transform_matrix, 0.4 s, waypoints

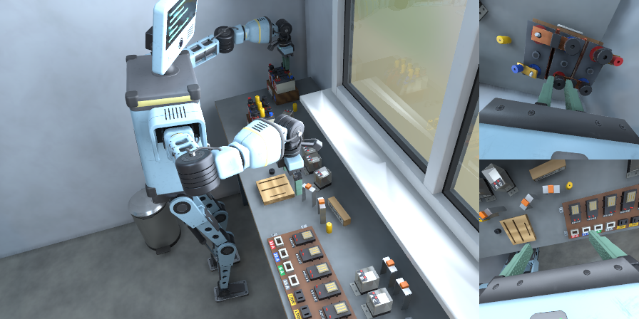R 332 -436 251, 0 1 -100, 0 -100 -1, 110. L 603 456 167, -1 0 -100, -5 100 0, 22. Base. Camera 96 -1275 1113, 7 76 -65, 96 -22 -15
right matrix: 1.000 0.000 0.002 0.332 0.000 -1.000 0.010 -0.436 0.002 -0.010 -1.000 0.251; gripper: 0.110
left matrix: -0.999 -0.052 -0.006 0.603 -0.052 0.999 0.000 0.456 0.006 0.000 -1.000 0.167; gripper: 0.022
base: 0.000 0.000 0.000

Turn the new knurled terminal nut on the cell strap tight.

right matrix: 1.000 0.000 0.014 0.332 0.000 -1.000 0.013 -0.436 0.014 -0.013 -1.000 0.251
left matrix: -0.646 0.763 0.000 0.606 0.763 0.646 -0.002 0.456 -0.001 -0.001 -1.000 0.167; gripper: 0.000
